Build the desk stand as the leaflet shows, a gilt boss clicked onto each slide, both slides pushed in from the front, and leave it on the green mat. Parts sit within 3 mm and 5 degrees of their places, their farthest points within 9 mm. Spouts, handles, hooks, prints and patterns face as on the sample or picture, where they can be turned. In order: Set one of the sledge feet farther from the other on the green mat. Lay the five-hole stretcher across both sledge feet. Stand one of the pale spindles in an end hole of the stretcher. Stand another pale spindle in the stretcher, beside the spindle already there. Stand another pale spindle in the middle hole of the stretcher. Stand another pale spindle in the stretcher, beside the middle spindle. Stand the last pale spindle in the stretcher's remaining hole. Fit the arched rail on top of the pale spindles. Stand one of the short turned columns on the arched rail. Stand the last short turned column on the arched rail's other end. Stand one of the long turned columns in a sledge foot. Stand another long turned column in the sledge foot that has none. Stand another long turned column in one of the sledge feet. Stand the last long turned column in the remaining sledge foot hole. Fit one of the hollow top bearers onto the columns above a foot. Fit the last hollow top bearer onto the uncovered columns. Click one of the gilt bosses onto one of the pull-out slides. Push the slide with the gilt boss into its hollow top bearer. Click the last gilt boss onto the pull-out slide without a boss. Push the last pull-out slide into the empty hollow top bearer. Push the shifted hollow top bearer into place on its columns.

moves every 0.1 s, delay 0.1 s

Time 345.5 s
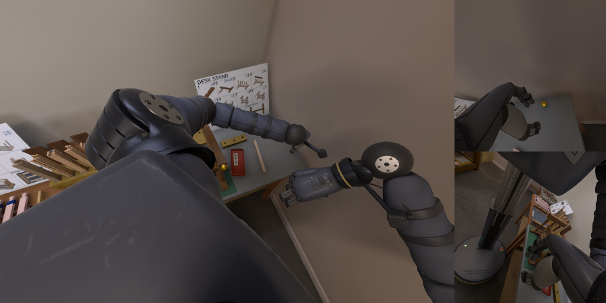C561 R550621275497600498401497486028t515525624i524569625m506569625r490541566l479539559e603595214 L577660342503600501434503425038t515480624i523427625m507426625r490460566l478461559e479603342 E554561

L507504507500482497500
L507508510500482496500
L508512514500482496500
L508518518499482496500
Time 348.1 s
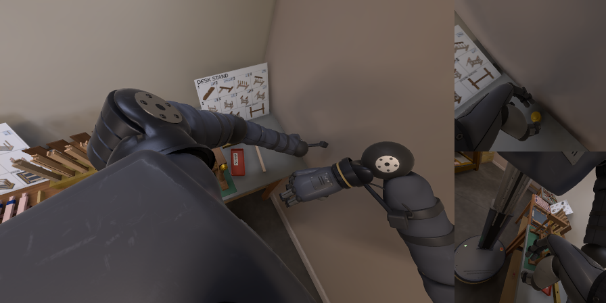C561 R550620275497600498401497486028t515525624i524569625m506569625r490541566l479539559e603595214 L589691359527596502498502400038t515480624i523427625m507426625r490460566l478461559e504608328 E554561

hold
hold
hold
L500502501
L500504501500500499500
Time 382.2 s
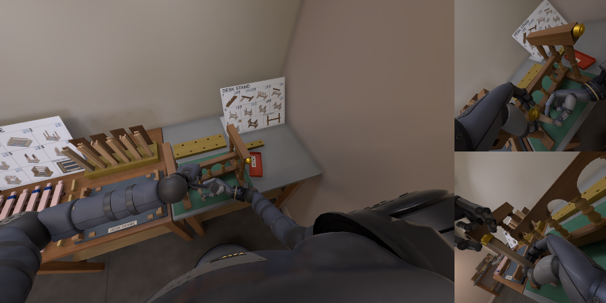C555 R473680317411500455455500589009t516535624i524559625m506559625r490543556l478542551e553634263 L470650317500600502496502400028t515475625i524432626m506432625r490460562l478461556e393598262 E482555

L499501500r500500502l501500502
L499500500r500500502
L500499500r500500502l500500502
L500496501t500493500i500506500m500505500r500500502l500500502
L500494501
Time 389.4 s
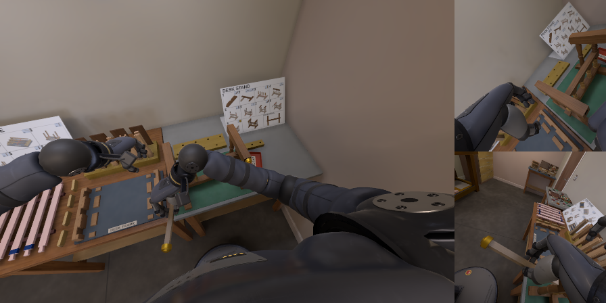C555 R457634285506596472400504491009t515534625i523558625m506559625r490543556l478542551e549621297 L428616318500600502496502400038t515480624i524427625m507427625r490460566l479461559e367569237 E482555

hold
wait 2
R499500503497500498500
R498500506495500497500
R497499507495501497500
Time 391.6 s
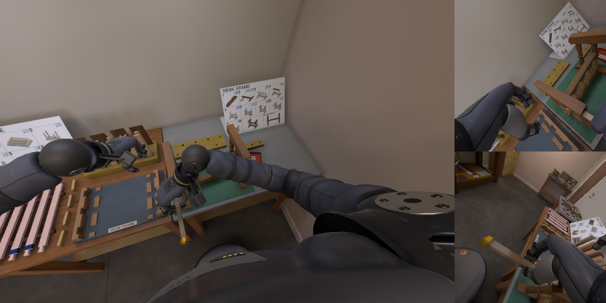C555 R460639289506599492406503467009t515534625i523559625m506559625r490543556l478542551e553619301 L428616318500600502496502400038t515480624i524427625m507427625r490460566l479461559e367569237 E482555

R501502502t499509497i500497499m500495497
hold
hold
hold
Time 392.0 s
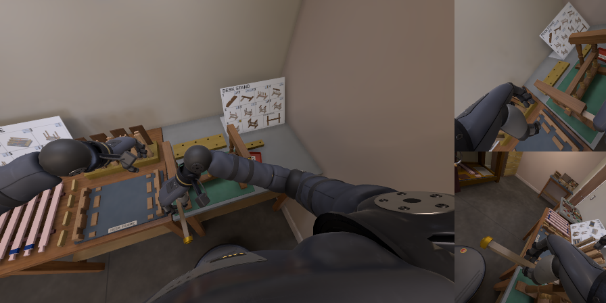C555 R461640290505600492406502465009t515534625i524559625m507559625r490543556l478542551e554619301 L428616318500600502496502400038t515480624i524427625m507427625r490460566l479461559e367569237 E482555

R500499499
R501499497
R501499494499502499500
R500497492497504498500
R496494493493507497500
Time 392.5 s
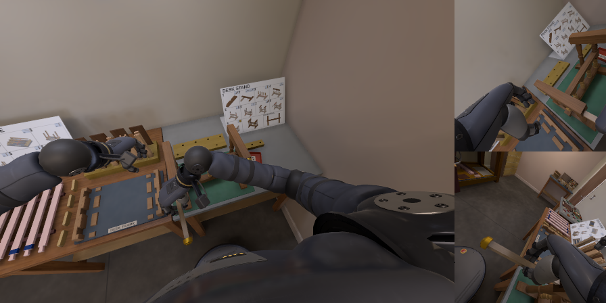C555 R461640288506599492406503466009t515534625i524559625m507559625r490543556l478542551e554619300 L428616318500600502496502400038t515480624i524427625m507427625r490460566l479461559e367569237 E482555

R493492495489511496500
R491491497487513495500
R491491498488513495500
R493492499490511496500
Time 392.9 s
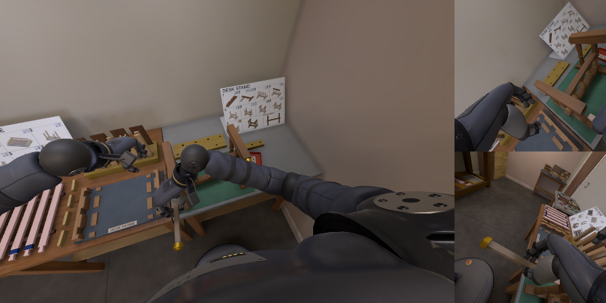C555 R459637286509597477402504480009t515534625i524559625m507559625r490543556l478542551e550620299 L428616318500600502496502400038t515480624i524427625m507427625r490460566l479461559e367569237 E482555

R495494499493508497500
R498497500496504499500
hold
R500500500
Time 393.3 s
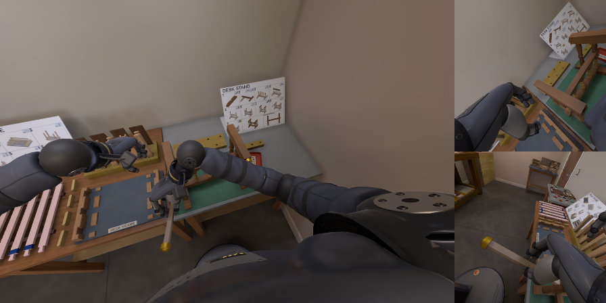C555 R457634285510593465401507491009t515534625i524559625m507559625r490543556l478542551e547621298 L428616318500600502496502400038t515480624i524427625m507427625r490460566l479461559e368569237 E482555

R500500500500500500500
hold
hold
R500498502503501499500
R499497505505503499500
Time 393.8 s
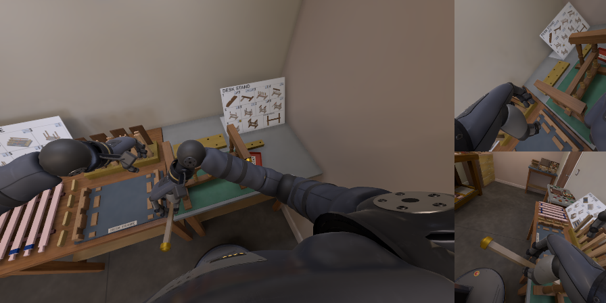C555 R457634285509593465401507492009t515534625i524559625m507559625r490543556l478542551e547621298 L428616318500600502496502400038t515480624i524427625m507427625r490460566l479461559e368569237 E482555

R498496507507504500500
R498497508508504500500t501509497m499495499
R499497507
R499498504502501499500
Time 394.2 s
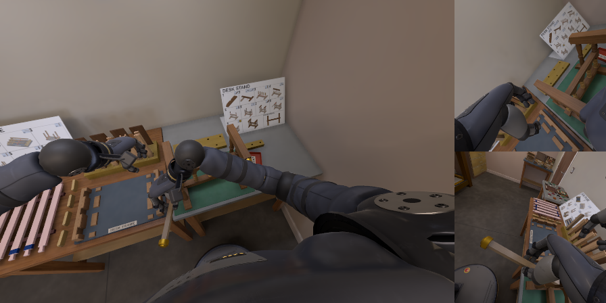C555 R456633288509596474400508498009t515535624i524559625m506559625r490543556l478542551e547620299 L428616318500600502496502400038t515480624i524427625m507427625r490460566l479461559e367569237 E482555

R498498501
R497497499
R497497498
R498497499501499500500
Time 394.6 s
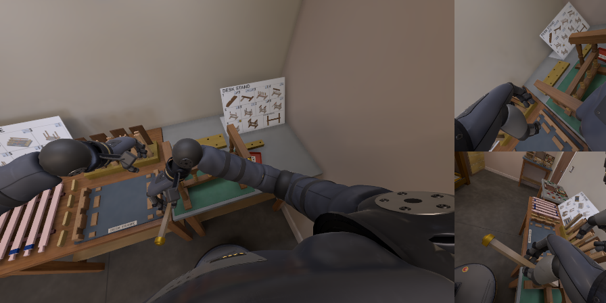C555 R455632289509596475400509498009t516535624i524559625m506559625r490543556l478542551e545619300 L428616318500600502496502400038t515480624i524427625m507427625r490460566l479461559e367569237 E482555

R500500499502497501500
R503502500504495502500
R506505500507493503500
R507506501509492504500
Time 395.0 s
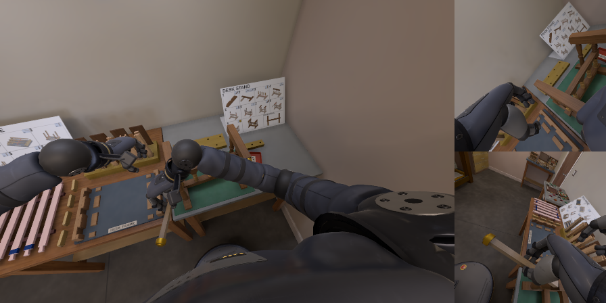C555 R455632289509598480401507493009t516535624i524559625m506559625r490543556l478542551e545619300 L428616318500600502496502400038t515480624i524427625m507427625r490460566l479461559e368569237 E482555

R508508502509490504500
R509509502510489504500
R509509503510489504500t498508498i499495499
R509509503509490504500
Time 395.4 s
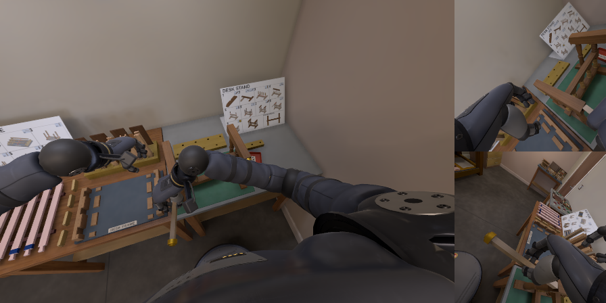C555 R458636290505600495402503479009t517535624i524560625m506559625r490543556l478542551e551618302 L428616318500600502496502400038t515480624i524427625m507427625r490460566l479461559e367569238 E482555

R508508504506494503500
R505506504
R503503503501499500500
hold
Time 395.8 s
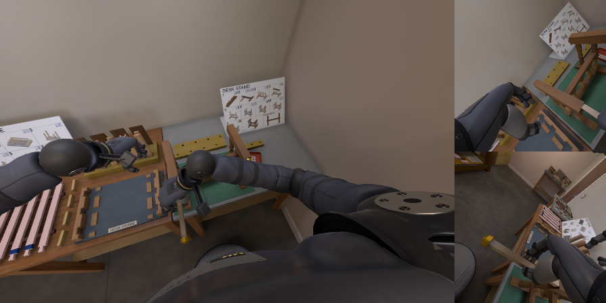C555 R461639291501600502404502472009t516534625i524559626m506559625r490543556l478542551e556618302 L428616318500600502496502400038t515480624i524427625m507427625r490460566l479461559e367569238 E482555

R499500502
hold
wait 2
R500500500
R501499498499501500500
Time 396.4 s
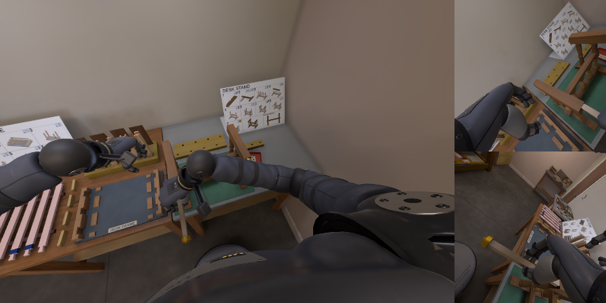C555 R461639291502600503404502471009t516534625i524559626m506559625r490543556l478542551e556618302 L428616318500600502496502400038t515480624i524427625m507427625r490460566l479461559e367569238 E482555

R500498495498503499500
R499496493496505498500
R496494493492508497500
R493492496490511496500
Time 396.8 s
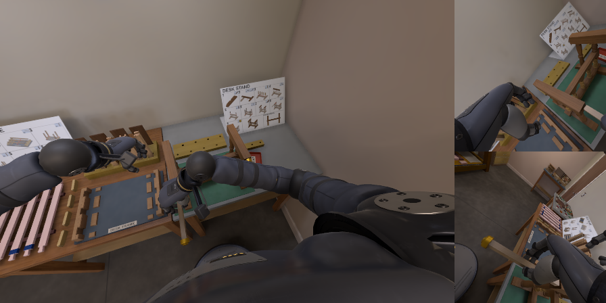C555 R461638289503600500403503475009t515534625i524558626m506559625r490543556l478542551e556619301 L428616318500600502496502400038t515480624i524427625m507427625r490460566l479461559e367569237 E482555

R491491498488512495500
R490490499488512495500
R492492499490510496500
R495494499493508497500
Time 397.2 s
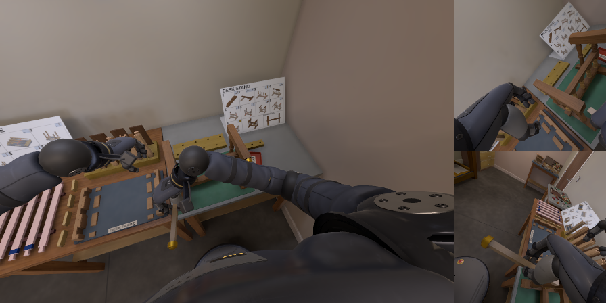C555 R458634287508598482401507491009t515534625i524558626m506559625r490543556l478542551e550620300 L428616318500600502496502400038t515480624i524427625m507427625r490460566l479461559e367569237 E482555

R498497500496505499500
hold
R500499500500500500500
hold
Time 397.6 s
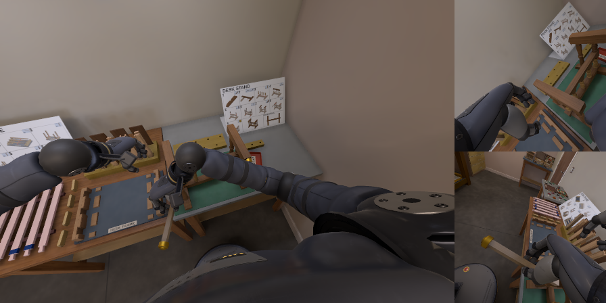C555 R457633287509596475400508498009t515534625i524558626m506559625r490543556l478542551e548620299 L428616318500600502496502400038t515480624i524427625m507427625r490460566l479461559e367569237 E482555

R500500500
hold
hold
R500500503500499502500
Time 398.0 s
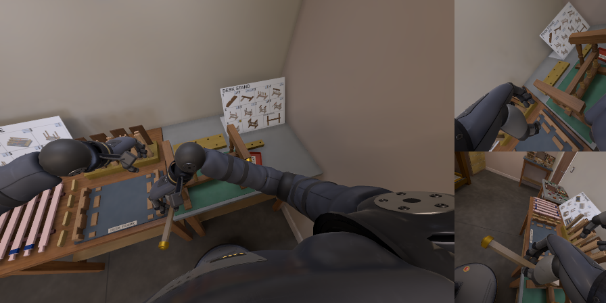C555 R457633287509596475400509498009t515534625i524558626m506559625r490543556l478542551e547620299 L428616318500600502496502400038t515480624i524427625m507427625r490460566l479461559e368569237 E482555

R500500507499498503500
R500500509499498504500
R499500509499498504500
R499500507
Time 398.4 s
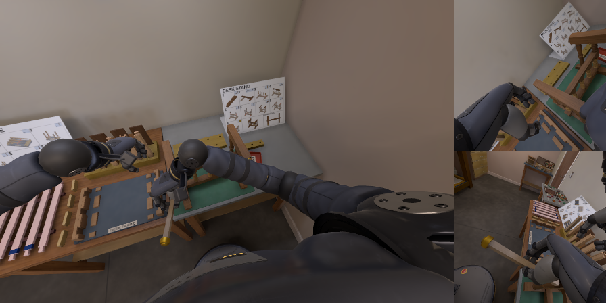C555 R456633289505597474400504495009t515534625i524558626m506559625r490543556l478542551e549620299 L428616318500600502496502400038t515480624i524427625m507427625r490460566l479461559e367569237 E482555

R498499504
R497497501
R497496499
R497496499
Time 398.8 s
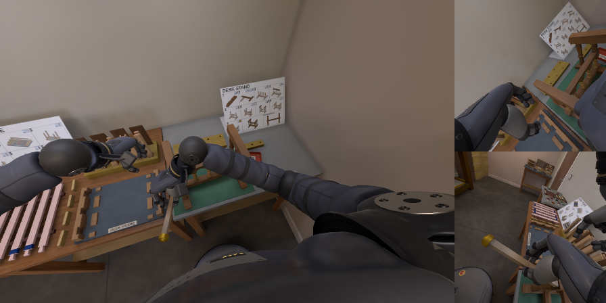C555 R455632291504596474400503495009t515534625i524558626m506559625r490543556l478542551e549619300 L428616318500600502496502400038t515480624i524427625m507427625r490460566l479461559e367569237 E482555

R497497498501499500500
R500499499503497501500
R503502499505495502500
R506505500507493503500e508502498
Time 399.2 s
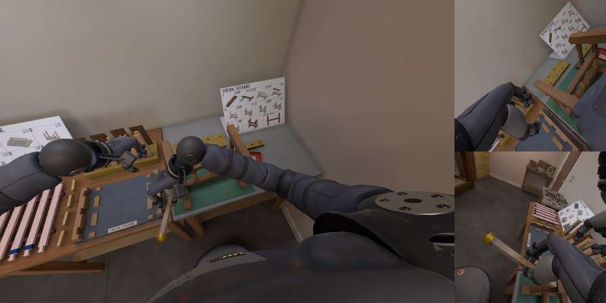C555 R455631290504597477400502492009t515534625i524558626m506559626r490543556l478542551e548619300 L428616318500600502496502400038t515480624i524427625m507427625r490460566l479461559e368569237 E482555

R507507501508491504500
R508508501509490504500
R509508501510490504500
R509509502510490504500
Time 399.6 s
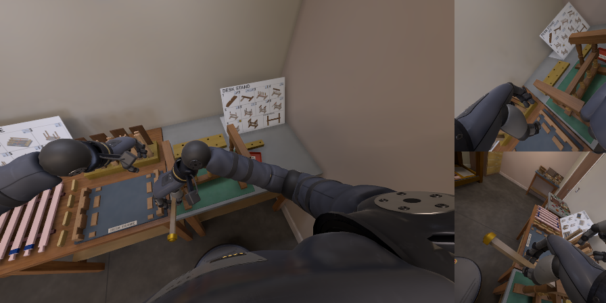C555 R458635291501599489402499479009t515534625i524558626m506559625r490543556l478542551e551619300 L428616318500600502496502400038t515480624i524427625m507427625r490460566l479461559e367569237 E482555

R509509502509490504500
R507507502506493503500
R506506503
hold
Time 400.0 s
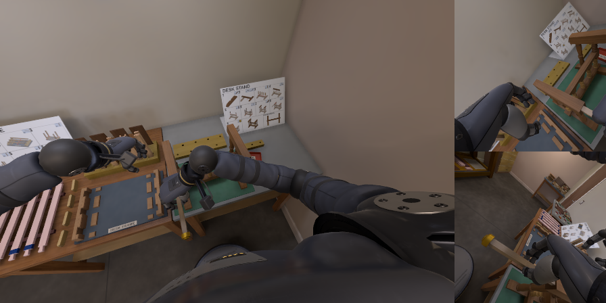C555 R461638293497600500406497467009t515534625i524558626m506559626r490543556l478542551e557619301 L428616318500600502496502400038t515480624i524427625m507427625r490460566l479461559e367569237 E482555

R501502501
hold
hold
hold
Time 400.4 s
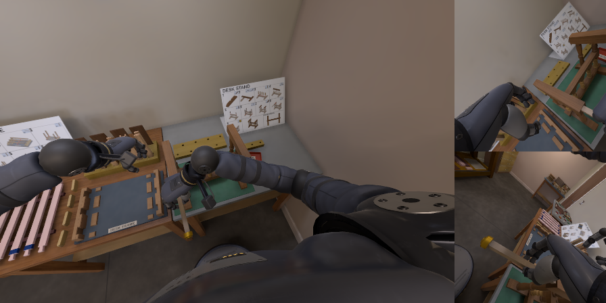C555 R461639293497600500406497467009t515534625i524558626m506559626r490543556l478542551e559619300 L428616318500600502496502400038t515480624i524427625m507427625r490460566l479461559e368569237 E482555

R500500503
R498499506
R496499511
R494500515
R492500519
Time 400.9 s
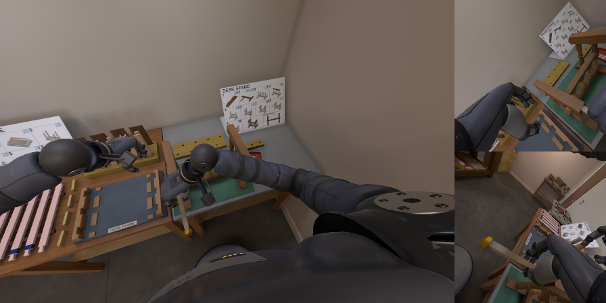C555 R460639296497600500406497467009t514534625i524558626m506559626r490543556l478542551e558618302 L428616318500600502496502400038t515480624i524427625m507427625r490460566l479461559e367569237 E482555

R491500520
R492499520
R493500518
R495500513
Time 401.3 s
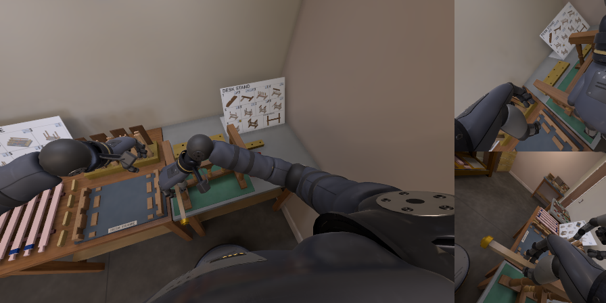C555 R457639304497600500406497467009t515534625i524558626m506559626r490543556l478542551e554616305 L428616318500600502496502400038t515480624i524427625m507427625r490460566l479461559e367569237 E482555

R497500508t500507498i499497499m500497498
R499501504t500502499i500499499m500499499
Rt500499500i500501500m500501500
Rt500498500i500502500m500502500
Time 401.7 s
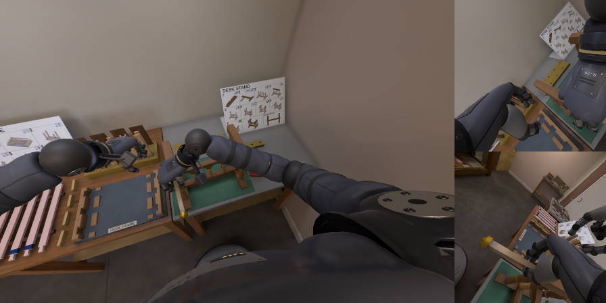C555 R455639308497600500406497467010t515534625i524558625m506559625r490543556l478542551e553615306 L428616318500600502496502400038t515480624i524427625m507427625r490460566l479461559e367569237 E482555

Rt500497500i500504500m500503500
Rt500496500i500505500m500504500
Rt500492500i500509500m500508500r500498503l500499504
Rt500494500r500499503l500499503
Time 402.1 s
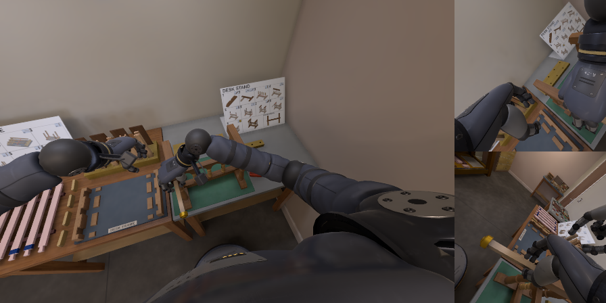C555 R455639308497600500406497467019t514529625i524563625m506564625r490543556l478542551e553615306 L428616318500600502496502400038t515480624i524427625m507427625r490460566l479461559e367569237 E482555

Ri500504500m500504500r500498506l501498505
Rr500499504l500500503
Rt501500500l500501503
Rr500500502l500500502
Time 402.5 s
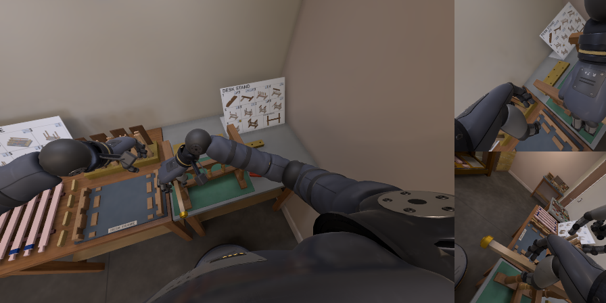C555 R455639308497600500406497467029t514525625i524569625m506569625r490541562l478540556e553615306 L428616318500600502496502400038t515480624i524427625m507427625r490460566l479461559e367569237 E482555

Rr500500502
Rr500500502
Rr500500502l501500501
R500499500l501500501
R500496500
R501492499l500499501
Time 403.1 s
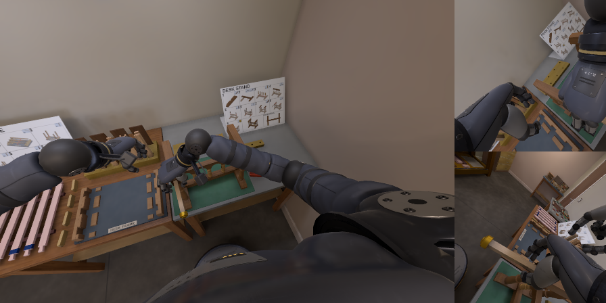C555 R455639308497600500406497467029t515525625i524569625m506569625r490541565l479540559e553615306 L428616318500600502496502400038t515480624i524427625m507427625r490460566l479461559e367569237 E482555

R503487495
R506485489
R513488477
R520494465
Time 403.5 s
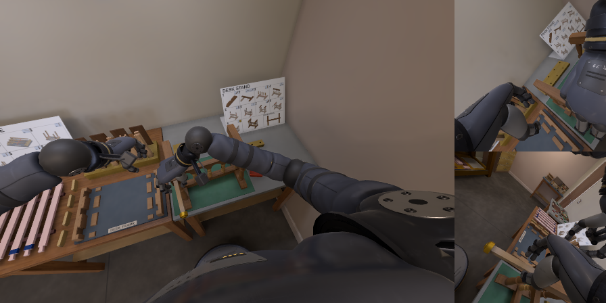C555 R457633304497600500406497467029t515525625i524569625m506569625r490541565l478539559e553614307 L428616318500600502496502400038t515480624i524427625m507427625r490460566l479461559e368569237 E482555

R526498457
R527500454
R526502455e520512479
R523506460
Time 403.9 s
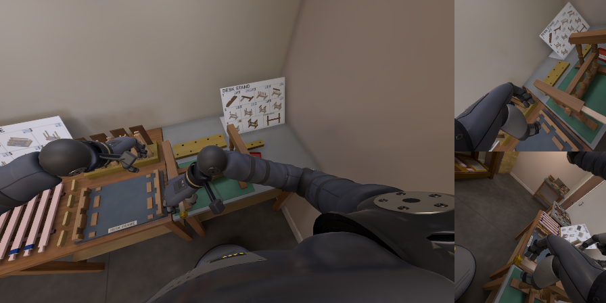C555 R468633286497600500405497468029t515525625i524569625m506569625r490541565l478539559e562618302 L428616318500600502496502400038t515480624i524427625m507427625r490460566l479461559e367569237 E482555

R516511472
R508515485
R501514498
R497510508
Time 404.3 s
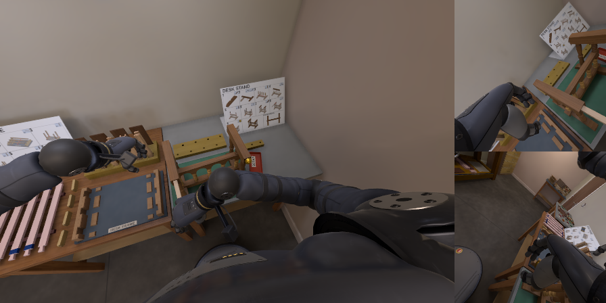C555 R474638276497600500405497468029t515525625i524569625m506569625r490541565l478539559e569621294 L428616318500600502496502400038t515480624i524427625m507427625r490460566l479461559e367569238 E482555

R494505514
R492501518
R491500521
R490500524
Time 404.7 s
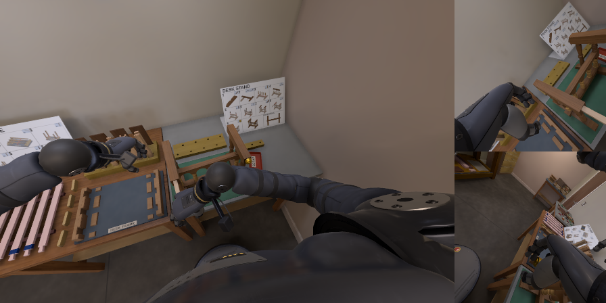C555 R471639282497600500406497467029t515525625i524569625m506569625r490541565l478539559e568621295 L428616318500600502496502400038t515480624i524427625m507427625r490460566l479461559e367569237 E482555

R490499525
R490499525
R490500525
R490500525
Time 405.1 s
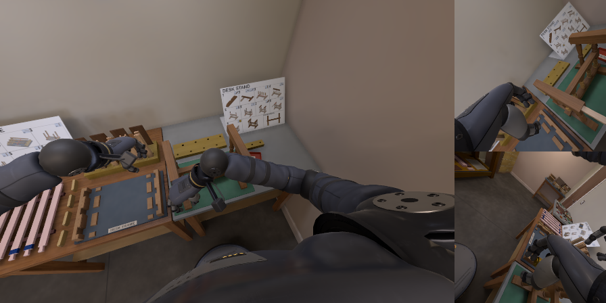C555 R467639293497600500406497467029t515525625i524569625m506569625r490541565l478539559e565618300 L428616318500600502496502400038t515480624i524427625m507427625r490460566l479461559e367569237 E482555

R490500524
R491500522
R493500518
R495499513
